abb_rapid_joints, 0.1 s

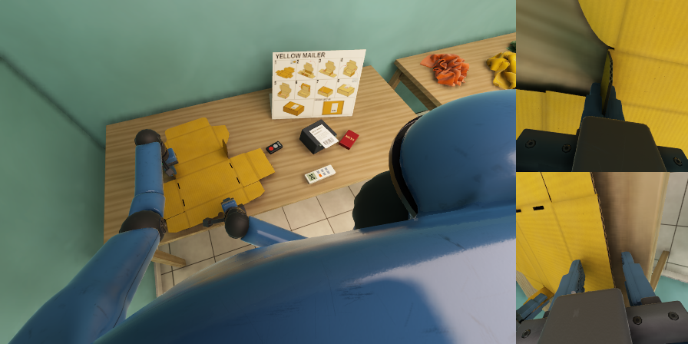R joints -45 -17 111 -25 -70 139, 383 -40 33, 57 0 -82, -82 0 -57, 50. L joints -10 35 54 0 -88 10, 632 124 45, 2 0 -100, 0 -100 0, 6. Torso joints 724. Base. Camera 89 -27 831, 43 -20 -88, -42 -91 0
T_ROB_R: MoveAbsJ [-44.9,-17.0,111.3,-25.4,-70.3,138.7], vmax, fine, tool0;
T_ROB_R: g_MoveTo 50.3;
T_ROB_L: MoveAbsJ [-9.6,34.9,54.0,-0.3,-87.6,9.5], vmax, fine, tool0;
T_ROB_L: g_MoveTo 6.4;
Set_torso [723.6];
Set_base [0.0,0.0,0.0];

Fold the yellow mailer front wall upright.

T_ROB_R: MoveAbsJ [-43.7,-16.0,110.5,-24.9,-69.8,137.5], vmax, fine, tool0;
T_ROB_L: MoveAbsJ [-9.5,35.2,53.4,-0.1,-87.8,9.4], vmax, fine, tool0;
T_ROB_L: g_MoveTo 0.0;
Set_base [0.2,0.0,0.0];
